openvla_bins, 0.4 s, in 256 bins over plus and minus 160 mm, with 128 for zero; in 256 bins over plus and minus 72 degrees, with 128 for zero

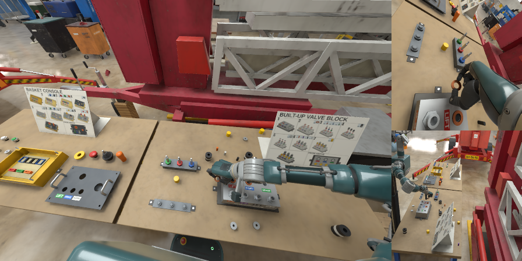R 101 228 616, -1 65 76, -84 -42 35, 13, tips 17 27 107, 18 65 108, 6 45 64, -10 42 57, -22 41 52. Base. Camera 699, 0 -65 -76

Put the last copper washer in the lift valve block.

208 123 122 128 132 132 0 128 128 128 128 128 128 128 128 128 128 128 128 128 128 128 128 128 128
